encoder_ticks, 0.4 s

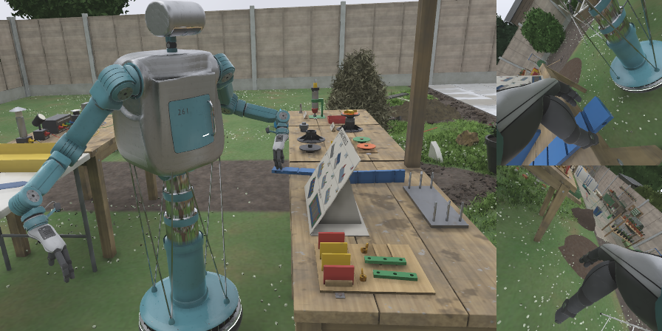R joints -35 20 53 88 77 -58 -64, 146 -572 7, 0 0 -100, 100 0 0, 96, tips 15 -12 123, 21 106 124, 4 106 125. L joints -40 34 42 91 90 -79 -111, 156 501 32, 12 6 -99, -40 92 1, 72, tips 15 -3 124, 21 -90 125, 4 -91 125. Torso joints 368. Base. Camera 1249 -966 655, -63 71 -32, 76 65 -4
1649,2278,2651,3051,2919,1388,1324,96,15,-12,123,21,106,124,4,106,125,1593,2435,2521,3086,3076,1155,780,72,15,-3,124,21,-90,125,4,-91,125,368,0,0,2048

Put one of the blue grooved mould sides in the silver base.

1649,2278,2651,3051,2919,1388,1324,96,15,-12,123,21,106,124,4,106,125,1620,2421,2488,3031,3064,1174,730,72,15,-3,124,21,-91,125,4,-90,125,368,0,0,2048
